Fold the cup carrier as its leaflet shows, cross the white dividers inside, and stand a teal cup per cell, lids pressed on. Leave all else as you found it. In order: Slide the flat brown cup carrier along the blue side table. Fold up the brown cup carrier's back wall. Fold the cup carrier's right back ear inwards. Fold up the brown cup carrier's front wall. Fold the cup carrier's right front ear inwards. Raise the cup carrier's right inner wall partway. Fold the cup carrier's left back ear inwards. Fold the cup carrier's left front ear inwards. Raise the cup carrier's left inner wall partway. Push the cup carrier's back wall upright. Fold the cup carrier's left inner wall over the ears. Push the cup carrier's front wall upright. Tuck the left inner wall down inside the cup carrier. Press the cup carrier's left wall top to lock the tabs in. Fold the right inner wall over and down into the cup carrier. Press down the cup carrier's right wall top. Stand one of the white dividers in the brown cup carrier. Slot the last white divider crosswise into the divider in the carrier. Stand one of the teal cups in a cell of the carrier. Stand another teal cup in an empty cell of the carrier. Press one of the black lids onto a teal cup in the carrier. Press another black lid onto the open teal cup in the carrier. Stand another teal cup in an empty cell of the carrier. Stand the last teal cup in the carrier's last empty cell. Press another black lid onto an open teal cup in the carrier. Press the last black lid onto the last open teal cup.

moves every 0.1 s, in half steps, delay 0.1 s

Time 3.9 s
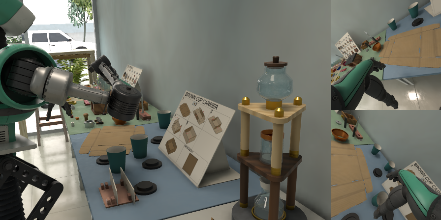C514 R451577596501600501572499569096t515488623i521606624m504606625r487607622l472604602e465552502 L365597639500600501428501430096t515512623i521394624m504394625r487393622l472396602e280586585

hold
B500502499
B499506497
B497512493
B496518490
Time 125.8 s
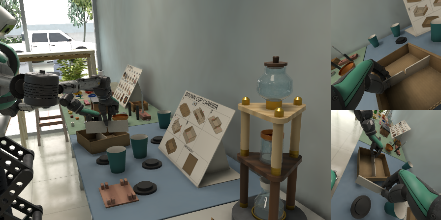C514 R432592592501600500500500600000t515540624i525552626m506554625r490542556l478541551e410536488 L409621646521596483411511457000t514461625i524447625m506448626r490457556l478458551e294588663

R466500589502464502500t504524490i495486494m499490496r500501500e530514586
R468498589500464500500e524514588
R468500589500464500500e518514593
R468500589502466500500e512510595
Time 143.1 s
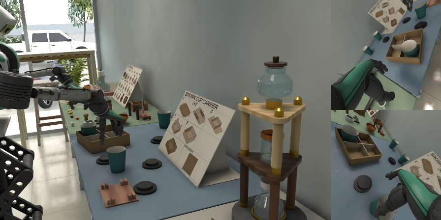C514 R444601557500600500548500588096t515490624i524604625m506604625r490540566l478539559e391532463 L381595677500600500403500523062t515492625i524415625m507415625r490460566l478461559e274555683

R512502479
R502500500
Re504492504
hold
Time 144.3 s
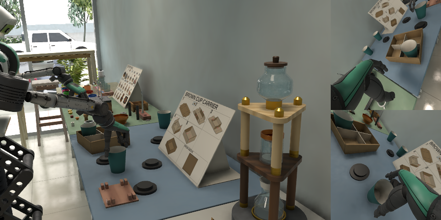C514 R447612551500600500550500587096t515490624i524604625m506604625r490540566l478539559e392534465 L381595677500600500403500523062t515492625i524415625m507415625r490460566l478461559e274555683

hold
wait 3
Rt500507501i500495500m500494500
hold
Rt500507500i500495500m500494500
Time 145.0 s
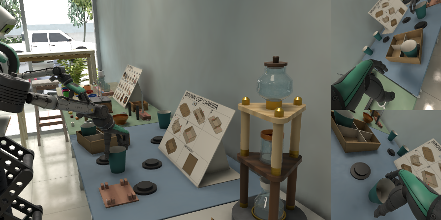C514 R447613551500600500550500587093t515493624i524600626m506601625r490540566l478539559e392534465 L381595677500600500403500523062t515492625i524415625m507415625r490460566l478461559e274555683

R500500500t500504500i500495500m500494500
Rt500504500i500494500m500494500
Rt500505500i500495500m500495500
Rt500505500i500495500m500495500
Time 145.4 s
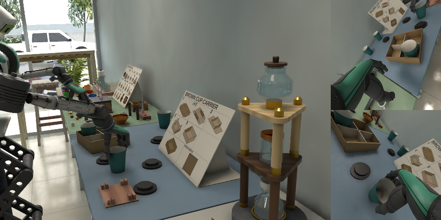C514 R447613551500600500550500587079t515499624i524594625m506594625r490540566l478539559e392534465 L381595677500600500403500523062t515492625i524415625m507415625r490460566l478461559e274555683

Rt500505500i500495500m500495500
Rt500505500i500495500m500495500
Rt500501500i500495500m500499500
Ri500499500
Rt500506500i500498500m500497500r500500499
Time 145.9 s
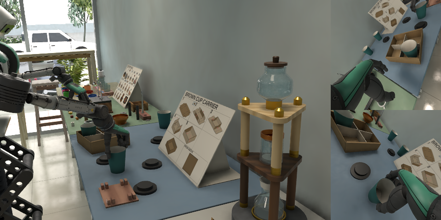C514 R447613551500600500550500587071t515503624i524588625m506589625r490540566l478539559e392534465 L381595677500600500403500523062t515492625i524415625m507415625r490460566l478461559e274555683

Rt501511500i500496500m500495500r500500497l501501498
Rt501513500i500494500m500494500
Rr500500497l501501497
Rt500513500i499493500m500493499r500500497
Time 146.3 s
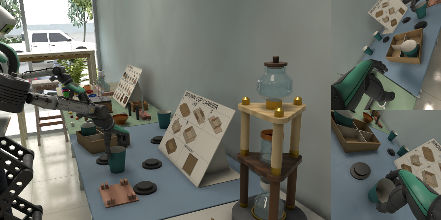C514 R447613551500600500550500587068t515505624i524588625m506589625r490540562l479540556e392534465 L381595677500600500403500523062t515492625i524415625m507415625r490460566l478461559e274555683

Rl500500498
Ri499493500r500500497l500500498
R500476500
R500436500t501513500r500501497l500501498
R498406504
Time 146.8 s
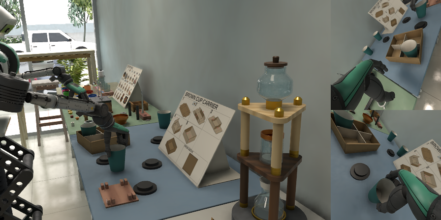C514 R447607551500600500550500587068t515505624i524587625m506588625r490540559l479540554e391532463 L381595677500600500403500523062t515492625i524415625m507415625r490460566l478461559e274555683

R493402513500498500500r500501498l500501498
R479424536500494500500
R464464567500490500500r500501498l500501498e528490524
R454490588500488502500e544496540
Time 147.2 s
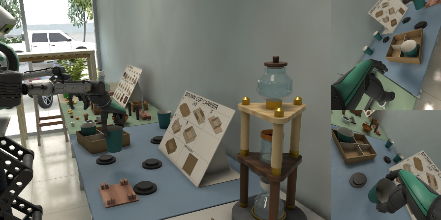C514 R442591559501600500546499589068t515505624i524587625m506588625r490541557l478541552e392529464 L381595677500600500403500523062t515492625i524415625m507415625r490460566l478461559e274555683

R450498597500488502500e551498552
R446500595500486500500
R446500593500486500500
R448498593500488500500
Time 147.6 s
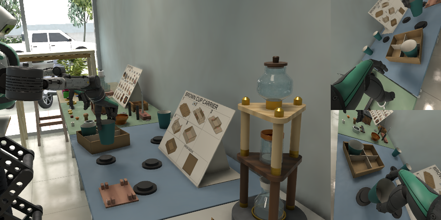C514 R431591580500600500537500593068t515505624i524587625m506588625r490542556l478542551e403530476 L381595677500600500403500523062t515492625i524415625m507415625r490460566l478461559e274555683

R448500595500488500500
R448500595502486500500e541500579
R450498595502486500500
R452504589500488500500
